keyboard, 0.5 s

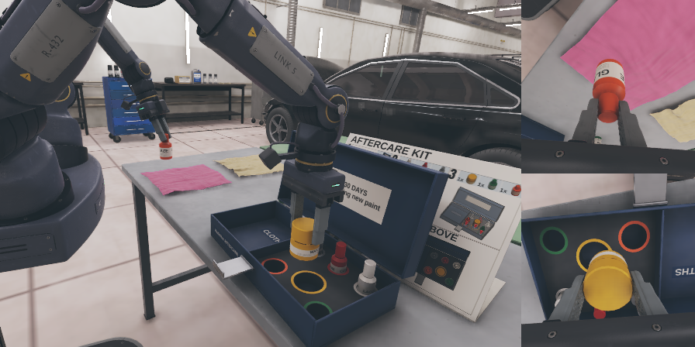R 96 273 502, 0 100 0, -52 0 86, 52. L -317 229 1039, 39 91 -10, 24 0 97, 22. Base. Camera 403, 1 32 95, 100 -4 0

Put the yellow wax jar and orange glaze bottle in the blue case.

R> d10 f34 s19 x10 L> x22
